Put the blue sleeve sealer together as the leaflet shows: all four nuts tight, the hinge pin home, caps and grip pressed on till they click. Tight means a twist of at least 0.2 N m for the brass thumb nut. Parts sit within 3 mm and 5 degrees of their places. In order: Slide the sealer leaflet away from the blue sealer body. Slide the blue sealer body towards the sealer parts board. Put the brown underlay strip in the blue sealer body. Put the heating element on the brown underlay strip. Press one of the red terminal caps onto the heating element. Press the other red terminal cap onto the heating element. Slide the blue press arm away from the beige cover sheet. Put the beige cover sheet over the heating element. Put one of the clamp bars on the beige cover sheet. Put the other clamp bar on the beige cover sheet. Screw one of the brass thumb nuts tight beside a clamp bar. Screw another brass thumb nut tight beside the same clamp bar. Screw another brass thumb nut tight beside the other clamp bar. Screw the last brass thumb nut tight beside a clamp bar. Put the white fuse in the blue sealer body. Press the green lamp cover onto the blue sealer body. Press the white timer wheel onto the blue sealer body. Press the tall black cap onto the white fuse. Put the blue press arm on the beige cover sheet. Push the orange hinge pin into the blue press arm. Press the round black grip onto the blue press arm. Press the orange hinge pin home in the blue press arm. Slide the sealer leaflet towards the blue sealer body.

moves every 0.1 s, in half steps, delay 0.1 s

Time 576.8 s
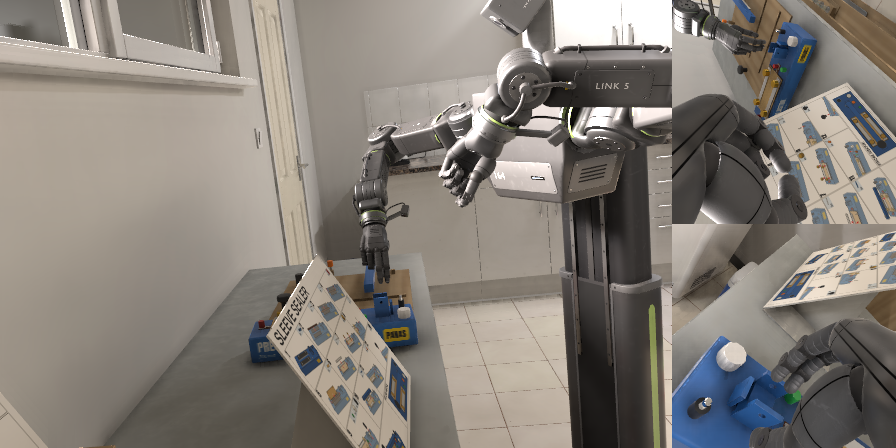C511 R514598603499600498488498401036t513515604i520564606m505564606r492534555l482532550e536529694 L540542481447582478508479403000t515469591i516452592m506463562r492466556l482467550e636510461

R453498600502548500500
R453498600500548500500
R453498600500546500500
R453500602500546500500
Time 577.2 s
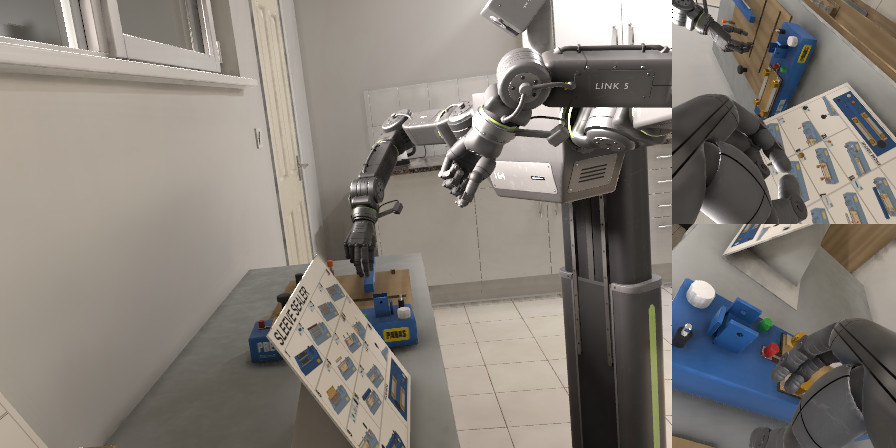C511 R506598620499600499461498408036t513515604i520564606m505564606r492534555l482532550e547522701 L540542481447582478508479403000t515469591i516452592m506463562r492466556l482467550e635510461

R453500602502546500500e546480519
R453500602502546500500
R451498600502546500500
R453498602500546500500
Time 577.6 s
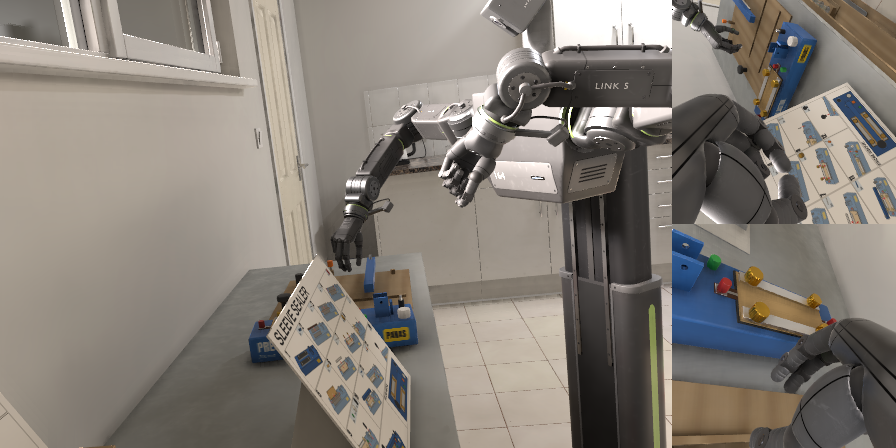C511 R497598638499600499437499422036t513515604i520564606m505564606r492534555l482532550e555517704 L540542481447582478508479403000t515469591i516452592m506463562r492466556l482467550e635509461

R453498602500548502500
R453498602500548502500
R453498602502548502500
R451498600502546500500
